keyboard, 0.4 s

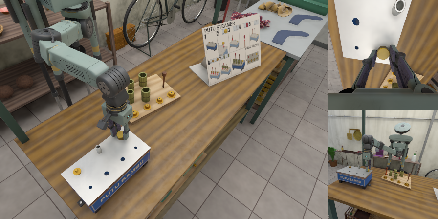R -115 636 442, 0 100 1, -87 -1 50, 32. Base. Camera 781, 5 75 66, 100 -7 0

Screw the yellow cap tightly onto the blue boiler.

> z16
